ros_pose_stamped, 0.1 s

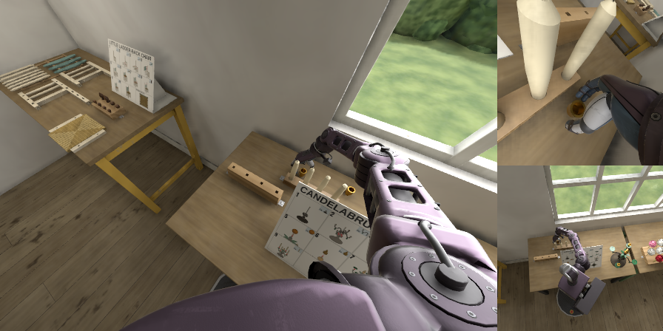R 498 -333 38, -23 -15 -96, 46 85 -24, 46, tips 12 10 104, 20 68 105, 5 69 105, -8 34 56, -18 32 50. Base. Camera 122 -17 698, 56 -11 -82, -19 -98 0
pose: {position: {x: 0.4982, y: -0.3332, z: 0.0379}, orientation: {x: -0.250, y: -0.958, z: 0.102, w: 0.091}}
gripper: {position: 0.0455}
thumb: {thumb_x: 0.0124, thumb_y: 0.0103, thumb_z: 0.1041}
index: {index_x: 0.0201, index_y: 0.0683, index_z: 0.1051}
middle: {middle_x: 0.0053, middle_y: 0.0686, middle_z: 0.1050}
ring: {ring_x: -0.0080, ring_y: 0.0336, ring_z: 0.0558}
little: {little_x: -0.0175, little_y: 0.0323, little_z: 0.0500}
base: {forward: 0.0000, left: 0.0000, turn_left: 0.000}

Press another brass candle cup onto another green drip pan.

pose: {position: {x: 0.4983, y: -0.3329, z: 0.0342}, orientation: {x: -0.250, y: -0.958, z: 0.104, w: 0.090}}
gripper: {position: 0.0457}
thumb: {thumb_x: 0.0125, thumb_y: 0.0100, thumb_z: 0.1042}
index: {index_x: 0.0201, index_y: 0.0682, index_z: 0.1051}
middle: {middle_x: 0.0053, middle_y: 0.0688, middle_z: 0.1050}
ring: {ring_x: -0.0081, ring_y: 0.0336, ring_z: 0.0560}
little: {little_x: -0.0181, little_y: 0.0324, little_z: 0.0493}
